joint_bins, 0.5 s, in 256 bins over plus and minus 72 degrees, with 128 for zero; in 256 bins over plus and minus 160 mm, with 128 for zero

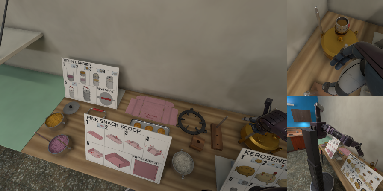R joints -20 74 -5 91 41 -52 144, 387 -539 231, 59 16 -79, -29 -87 -40, 34, tips 13 16 104, 20 63 105, 5 63 105, -8 34 55, -18 32 50. Torso joints 923. Base. Camera 125 -11 817, 62 -5 -78, -8 -100 0

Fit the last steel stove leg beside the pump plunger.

129 112 127 144 89 118 144 106 128 128 128 128 128 128 128 128 128 128 128 128 128 128 128 128 128 128 128
